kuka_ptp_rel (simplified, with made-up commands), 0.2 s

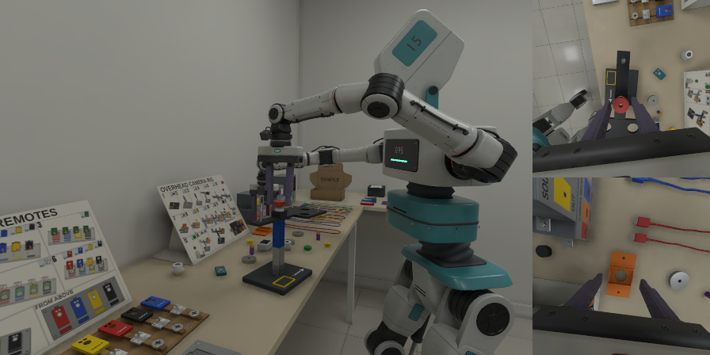R joints 80 55 -84 63 -94 85 126, 539 -467 60, 0 0 -100, -88 48 0, 86. L joints 120 2 -120 63 -53 83 111, 535 30 243, 3 4 -100, 87 -49 0, 47. Torso joints 354. Base. Camera 658 953 429, -9 -99 -12, -100 9 0

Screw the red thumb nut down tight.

R: GRIP(86.0)
L: PTP_REL {A1 1.57, A2 -0.80, A3 -2.95, A4 0.41, A5 2.84, A6 -1.67, A7 22.75}
L: GRIP(7.4)
